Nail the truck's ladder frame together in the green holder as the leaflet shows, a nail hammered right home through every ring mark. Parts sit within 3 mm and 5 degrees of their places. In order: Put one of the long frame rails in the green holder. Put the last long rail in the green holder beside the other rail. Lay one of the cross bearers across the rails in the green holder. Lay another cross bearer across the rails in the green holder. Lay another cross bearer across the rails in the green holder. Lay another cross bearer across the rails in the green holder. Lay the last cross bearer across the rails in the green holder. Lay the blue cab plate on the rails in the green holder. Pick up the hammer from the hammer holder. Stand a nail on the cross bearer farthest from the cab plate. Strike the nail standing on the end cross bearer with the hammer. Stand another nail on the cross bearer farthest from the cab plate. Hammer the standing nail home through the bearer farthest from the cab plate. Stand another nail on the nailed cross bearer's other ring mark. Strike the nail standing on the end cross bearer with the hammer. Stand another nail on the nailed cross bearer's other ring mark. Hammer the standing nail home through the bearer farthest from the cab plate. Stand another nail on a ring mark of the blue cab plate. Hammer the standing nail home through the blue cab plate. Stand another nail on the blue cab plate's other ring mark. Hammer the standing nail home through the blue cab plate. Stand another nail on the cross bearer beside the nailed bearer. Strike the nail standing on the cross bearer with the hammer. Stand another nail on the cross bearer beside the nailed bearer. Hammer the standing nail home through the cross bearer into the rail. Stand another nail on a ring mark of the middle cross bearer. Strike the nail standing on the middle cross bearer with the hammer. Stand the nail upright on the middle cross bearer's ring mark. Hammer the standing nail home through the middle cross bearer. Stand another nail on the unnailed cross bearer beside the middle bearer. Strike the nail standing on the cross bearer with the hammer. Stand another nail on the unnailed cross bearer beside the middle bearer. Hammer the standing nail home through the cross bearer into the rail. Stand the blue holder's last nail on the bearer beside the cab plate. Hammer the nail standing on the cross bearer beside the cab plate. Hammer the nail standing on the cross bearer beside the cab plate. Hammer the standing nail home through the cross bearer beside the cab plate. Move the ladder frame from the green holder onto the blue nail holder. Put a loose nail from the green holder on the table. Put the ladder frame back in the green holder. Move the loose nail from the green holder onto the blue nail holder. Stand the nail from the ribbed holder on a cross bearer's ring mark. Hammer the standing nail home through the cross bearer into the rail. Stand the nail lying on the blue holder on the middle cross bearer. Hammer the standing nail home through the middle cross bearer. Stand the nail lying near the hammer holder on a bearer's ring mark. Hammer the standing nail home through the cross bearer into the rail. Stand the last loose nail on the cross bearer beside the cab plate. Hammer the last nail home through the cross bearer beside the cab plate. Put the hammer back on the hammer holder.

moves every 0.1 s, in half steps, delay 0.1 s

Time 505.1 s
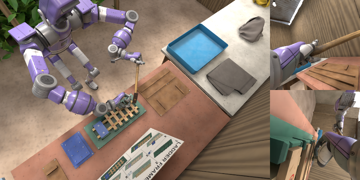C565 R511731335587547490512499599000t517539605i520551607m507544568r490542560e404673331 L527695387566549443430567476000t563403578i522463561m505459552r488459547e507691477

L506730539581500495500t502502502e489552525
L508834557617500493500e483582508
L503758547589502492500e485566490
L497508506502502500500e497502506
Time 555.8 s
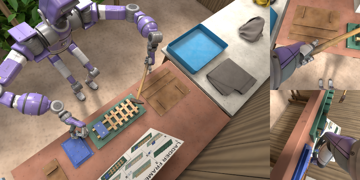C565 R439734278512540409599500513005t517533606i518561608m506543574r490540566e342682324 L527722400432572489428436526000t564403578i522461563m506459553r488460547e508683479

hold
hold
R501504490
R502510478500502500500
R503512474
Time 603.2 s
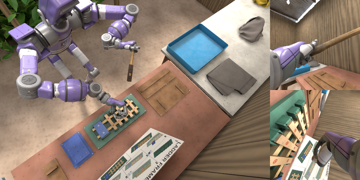C565 R498714304528541413595500531000t517539606i519551608m507544569r490541562e393666327 L519705399566554447430569483000t561401577i522462562m505459552r488459547e506693485

L503784551600502491500e487582470
L496556514520502498500t500501501e496516498
L496332479449498508500e507448525
L501198452408498510500e515410512
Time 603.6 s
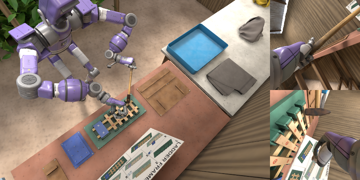C565 R498714304528541413595500531000t517539606i519551608m507544569r490541562e393666327 L519737405567566467432573506000t562399573i522461562m505459553r488461548e505698486

L496202449405500506500t500502503e514418481
L494444495484500500500t498500501e502484498
L502692534569500495500t501502501e492548515
L508822555614500492500t502503503e486586496
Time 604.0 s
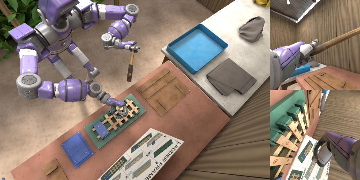C565 R498714304528541413595500531000t517539606i519551608m507544569r490541562e393666327 L519705399566554447430569483000t562402578i522463561m505459552r488459548e506693485

L502788553602500491500e487582468
L495548511518502498500e496514496
L496354483459500508500e507450525
L501336476459498506500
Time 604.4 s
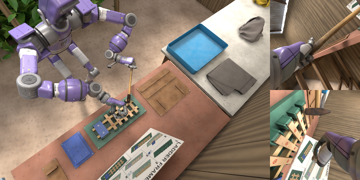C565 R498714304528541413595500531000t517539606i519551608m507544569r490541562e393666327 L519737405567566467432573507000t561398573i522461562m505459553r488461548e505698486

L497418488482500500500t501503503
hold
hold
hold
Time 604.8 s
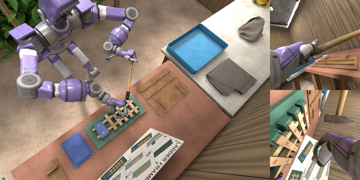C565 R498714304528541413595500531000t517539606i519551608m507544569r490541562e393666327 L519721402567562459431573498000t563403578i522463561m505459552r488459548e506694486

L500498500496500502500
L500424486467498504500
L498292462421498507500e510448481
L497342475
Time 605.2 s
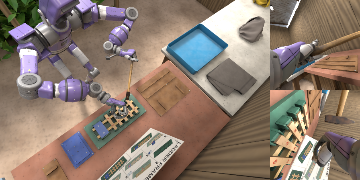C565 R498714304528541413595500531000t517539606i519551608m507544569r490541562e393666327 L520710400566557451430571487000t563404579i522463562m505459552r488459548e507690484

L498574516520500500500e495518508
L505778547593498496500e487576505
L506834557615500493500e485594476
L498692536567502495500
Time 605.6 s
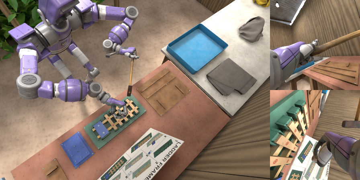C565 R498714304528541413595500531000t517539606i519551608m507544569r490541562e393666327 L520732404568566467431573504000t564403578i522463561m505459552r488459548e505700482

L494428495479502504500e502474516
L498254464426500510500e512424521
L496176443396500509500t503505506e515408490
L493300469433500503500t498499501e509446489
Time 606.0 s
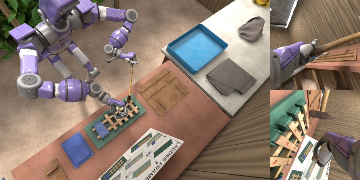C565 R498714304528541413595500531000t517539606i519551608m507544569r490541562e393666327 L520711400566556450430570486000t563403578i522463561m505459552r488459548e507690484

L498572516526500497500t500501501e495520508
L507778547599500493500t502503503e487576509
L506842559622500491500e485596476
L498680534563502495500
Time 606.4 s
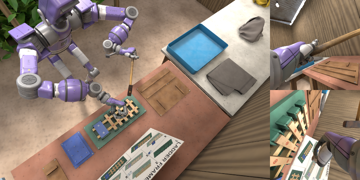C565 R498714304528541413595500531000t517539606i519551608m507544569r490541562e393666327 L520733404568566468431572505000t564403578i522463562m505459552r488459548e505700482

L493428493477500506500e502478514
L500254464426498510500t508510512e512424521
L498178445399500507500e517408494
L493308471437500503500t497499501
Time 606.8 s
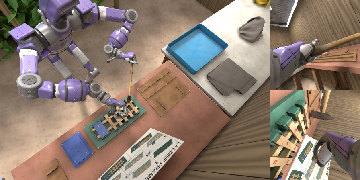C565 R498714304528541413595500531000t517539606i519551608m507544569r490541562e393666327 L520711400566556450430570485000t564403579i522463561m505459552r488459548e506690484

L496572516526500497500t500501501e497518508
L507776547597500493500e489570509
L508832557618500491500e486592478
L498688536567502495500
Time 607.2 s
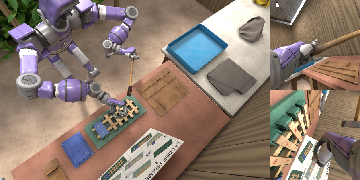C565 R498714304528541413595500531000t517539606i519551608m507544569r490541562e393666327 L520732404568566467431573504000t563403578i522463561m505459552r488459548e505700483

L492434495479500504500e502480514
L498326478451498507500e510444523
L498382484472500503500
L496458496494500499500t500501501
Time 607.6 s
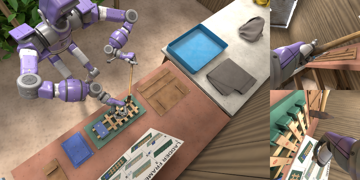C565 R498714304528541413595500531000t517539606i519551608m507544569r490541562e393666327 L519722402567561458431572495000t563403578i522463561m505459552r488459548e506695485

L500496500t501502502
hold
R487500494t500501500i500499500
R461504486500504500500t500498500i499503500m500500502r500499502
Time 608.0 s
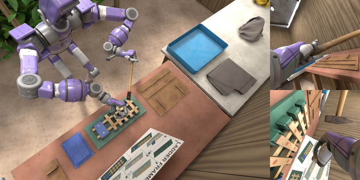C565 R498714304528541413595500531000t517539606i519551608m507544569r490541562e392666326 L519721402567562460431572496000t563403579i522463562m505459552r488459548e506695485

R434508475500506500500t500495501i499508500r500499504
R413510466500508500500t500494501i499509500r500499504
R402512461500508500500t500495500i499507500m499500502e409510482
R398512461500508500500e407510488
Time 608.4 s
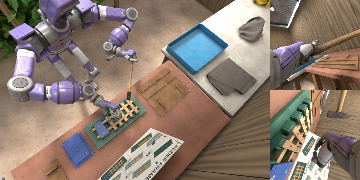C565 R483716298524541412596500527002t517534607i518559608m507544571r490540565e376668322 L519721402567562460431573497000t563403579i522463562m505459552r488459548e506695485

R401512463500508500500m500500502e410510494
R399514463500510500500m500500502e406524498
R400512461500510500500e403532503
R398514459500510500500e402528511
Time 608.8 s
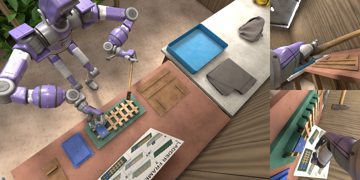C565 R461719289519541411598500520005t517533606i518561608m506544574r490540566e355673322 L519721402567562460431573497000t563403579i522463562m505459552r488459548e506695485

R402512461500508500500
R400512461500508500500 L500498500496500502500
R414526462500508500500
R436550459
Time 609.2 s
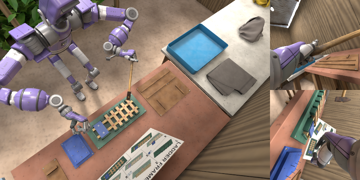C565 R439721280514541410599499515005t517533606i518561608m506544574r490540566e337678326 L519721402567562460431572497000t563403579i522463562m505459552r488459548e506694485

R462560464500504502500
R487552474
R500536486
hold
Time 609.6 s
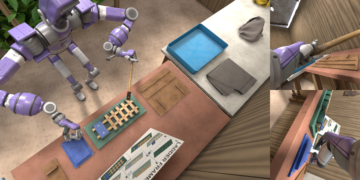C565 R432733273511541409599500512005t517533606i518561608m506544574r490540566e336682326 L519721402567562460431572497000t563403579i522463562m505459552r488459548e506695485

hold
hold
R501506488
R503510476
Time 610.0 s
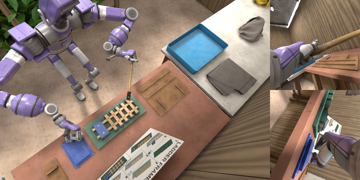C565 R432734273511541409599500512005t517533606i518561608m506544574r490540566e337682326 L519721402567562460431572497000t563403579i522463562m505459552r488459548e506694485

R503512472
R503508476500500498500e517498494
R502506486
hold
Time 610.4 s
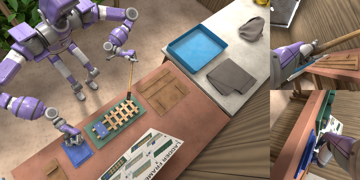C565 R433736267511541409599500512005t517533606i518561608m506544574r490540566e339682325 L519721402567562460431572497000t563403579i522463562m505459552r488459548e506694485

R500500500
Rt500502500i500497500
Rt500505500i500495500
Ri501495500
Ri501495500
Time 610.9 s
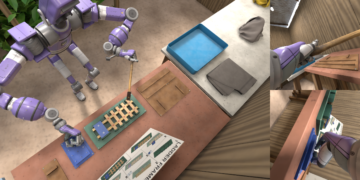C565 R433736267511541409599500512000t517536606i518558608m506544574r490540566e339682325 L519721402567562460431572497000t563403579i522463562m505459552r488459548e506694485

Ri501495500
Ri500495500
Rt500502500
Rt500503500
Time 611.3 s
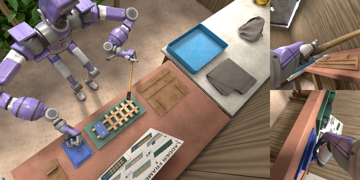C565 R433736267511541409599500512000t517538606i519553608m506544574r490540566e339682325 L519721402567562460431572497000t563403579i522463562m505459552r488459548e506694485

Rt500504500
Rt500504500
Rt500500499i500498498
Rt501502498i501495497m500500497r500500498
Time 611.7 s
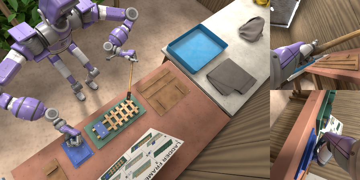C565 R433736267511541409599500512000t517541607i519552608m506544574r490540566e339682325 L519721402567562460431572497000t563403579i522463562m505459552r488459548e506694485

Rr500500497
Ri501496499m500500497
Rt500502499i500498499m500500497r500500497
Rm500500497
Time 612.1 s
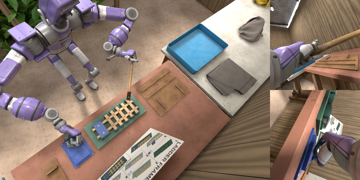C565 R433736267511541409599499512000t518540606i519551608m506544571r490540563e339682325 L519721402567562460431572497000t563403579i522463562m505459552r488459548e506694485

Rr500501498
R500498500
R500494500
R500490500
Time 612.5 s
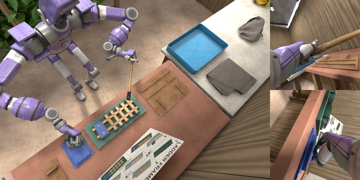C565 R433736267511541409599500512000t518540606i519551608m506544568r490541561e339681325 L519721402567562460431572497000t563403579i522463562m505459552r488459548e506694485

R500488500
R500488500
R500490500
R500490500
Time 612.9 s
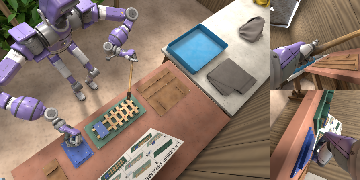C565 R433733267511541409599500512000t518540606i519551608m506544568r490541561e338681325 L519721402567562460431572497000t563403579i522463562m505459552r488459548e506694485

hold
hold
hold
R500478500 L491496487498504514500
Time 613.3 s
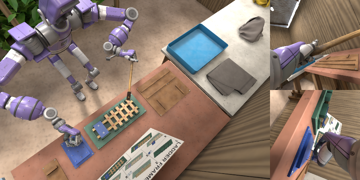C565 R433732267511541409599499512000t518540606i519551608m506544568r490541561e338680325 L519721402567562460431572497000t563403579i522463562m505459552r488459548e506694485

R504458500 L485496470503506528500
R513448495500498500500 L479494455506508539500
R527450491500494500500 L474494447507510547500
R554458484500488500500 L470494444506512551500e507472469
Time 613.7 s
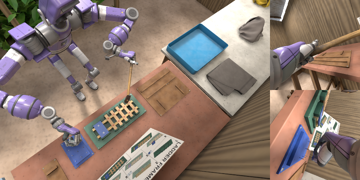C565 R435724267512541410599499513000t518540606i519551608m506544568r490541561e339677325 L515721395550577461417556504000t563403579i522463562m505459552r488459547e507691479

R575466478500484500500 L472494445508512551500
R581470475500482500500 L472494441508512551500
R573472476500482500500 L472496441508512551500
R556478482500486500500 L470496442508510551500
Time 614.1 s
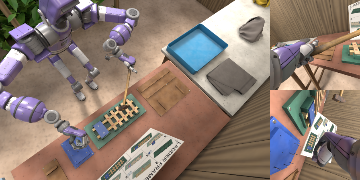C565 R451717262523541412597500525000t518540606i519551608m506544568r490541561e352672322 L508722382515593466403521514000t563403579i522463562m505459552r488459547e508687470

R540486488500490500500t500503499i500497499m500500499r500501499 L472496443506510551500
R521492494i500498499 L472498441506512551500e497494457
L474500443506512551500
L472500443506510551500
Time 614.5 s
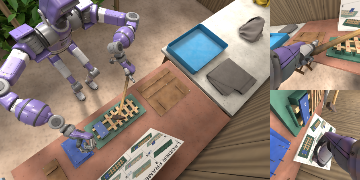C565 R459714260528541413595500531000t517540606i519550608m506544568r490542560e358670322 L500722370476594475404481522000t563404579i522462562m505459552r488459547e507685458

Rt501502498 L472502443506510551500
L474502445507510547500
L477502449505510543500
L482502462502508532500
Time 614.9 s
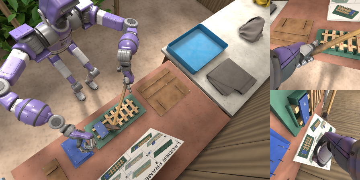C565 R459714260528541413595500531000t518540606i519550608m506544568r490542560e358670322 L493722358442580486420446525000t563403579i522462563m505459552r488459547e503687444

L487502472499504524500
L494500485
L498498496496500504500
hold
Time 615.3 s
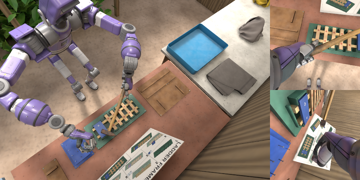C565 R459714260528541413595500531000t518540606i519550607m506544568r490542560e358670322 L490722353430571490429434526000t563403579i522462563m505459552r488459547e501688439

L502498500494500501500
hold
L502498500494500499500
L500498500494500499500
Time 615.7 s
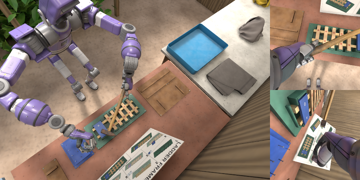C565 R459714260528541413595500531000t518540606i519550607m506544568r490542560e358670322 L490722353430571489429434527000t563403579i522462563m505459552r488459547e501688439

L500498500
R502502504 L504500500
R506506523494492495500 L516508498496498498500
R511510545489484491500 L527516495496496496500
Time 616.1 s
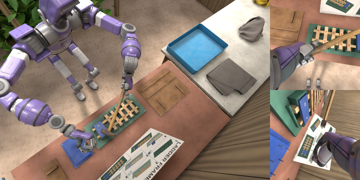C565 R459714261529540413595500531000t518540606i519550607m506544568r490542560e356672322 L491722353431571489429435527000t563403579i522462563m505459552r488459547e501689439

R517516564483478488500 L519512496
R522516575479474488500
R522518579479472486500 L500498500496500500500
R522518575481474486500t500504498
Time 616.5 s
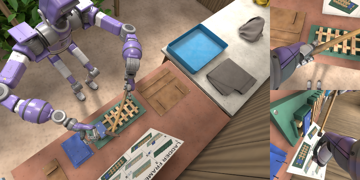C565 R464717275546527416588497547000t518540606i519550607m506544568r490542560e350688322 L494724353432572488427436525000t563403579i522462563m505459552r488459547e501689439

R528526555485480488500m500500499r500500499
R536530536489488493500i500498499m500500498
R534536520494494497500r500500498
R525532507t500502499r500500499
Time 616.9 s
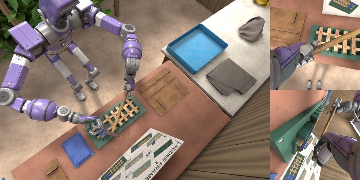C565 R470722286558515420581496558000t518540606i519551608m506544566r490542559e352701324 L494724352432573488427436525000t563403579i522462563m505459552r488459547e501689439

R514520502i500498499m500500501r500500501
hold
Rm500500502
hold
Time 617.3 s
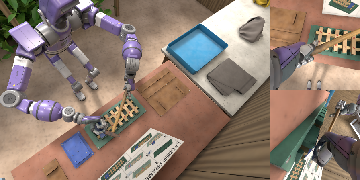C565 R473726286559515420581496559000t518540606i519551608m506544567r490542560e354703324 L494724353432573488427436525000t563403579i522462563m505459552r488459547e501689439

hold
R500504500r500499501
R500508500
R500510502
R500510502
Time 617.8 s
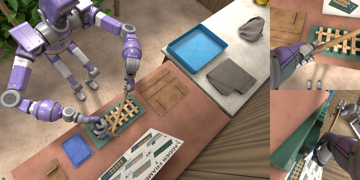C565 R473727286559515420581496559000t518540606i519551608m506544568r490541560e354704325 L494724353432573488427436525000t563403579i522462563m505459552r488459547e501689439

R500512502
R500512500
R500510500
hold
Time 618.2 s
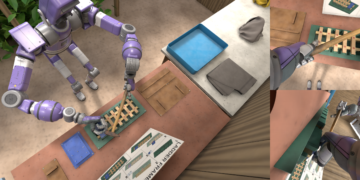C565 R473729287559515420581496559000t517540606i519551608m506544568r490541560e354706325 L494724353432573488427436525000t563403579i522462563m505459552r488459547e501689439

hold
R500500500
Rr500501499
hold
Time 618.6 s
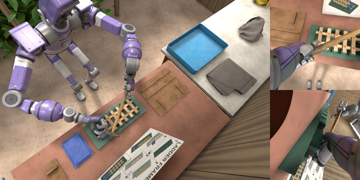C565 R473729287559515420581496559000t517540606i519551608m506544568r490541560e354706325 L494724353432573488427436525000t563403579i522462563m505459552r488459547e501689439

hold
Rr500500501 L488510503
L475522507e507510513
L473524509
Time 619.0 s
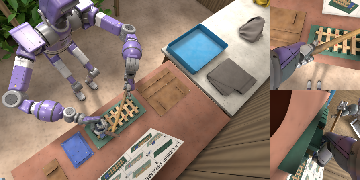C565 R473729287559515420581496559000t517540606i519551608m506544568r490542560e354706325 L492726353432573488427436525000t563403579i522462563m505459552r488459547e501690440

L479516506
L488512503
L496510502498500500500
L500506500500500498500
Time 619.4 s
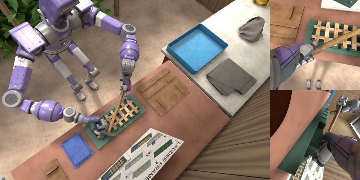C565 R473729287559515420581496559000t517540606i519551608m506544568r490542561e354706325 L488730354432573488427436525000t563403579i522462563m505459552r488459547e501692441

L500504500502500496500
hold
hold
hold
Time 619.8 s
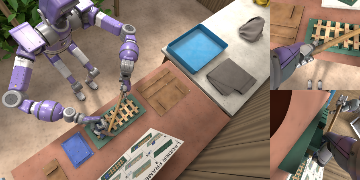C565 R473729287559515420581496559000t517540606i519551608m506544568r490542561e354706325 L488731354434574490426437524000t564404578i522462562m505459552r488459547e501691440

Rt501501500i500499500
Rt500501500i500499500
Rt500499500i500501500
Rt500498500i500502500
Rt500497500i500503500
Rt500494500i499507500m500500502r500500501
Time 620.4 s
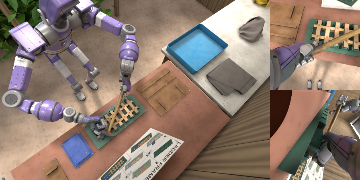C565 R473729287559515420581496559000t517539606i519552608m506544568r490542561e354706325 L488731354434574489426437524000t564404578i522462562m505459552r488459547e501692441

Rt500492500i498510500m500499503r500499503
Rt500495500i499508500m500499504r500499504
Rm500499503r500499504
Rm500500502
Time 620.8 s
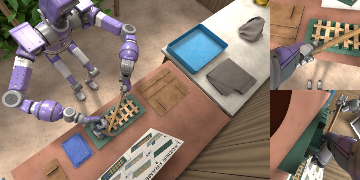C565 R473729287559515420581496559006t517532606i518562608m507543571r490541564e354706325 L488731354434574489426437524000t564404578i522462562m505459552r488459547e501692441

R493498509m500500502
R481494526m500501502
R479474530
R486444521
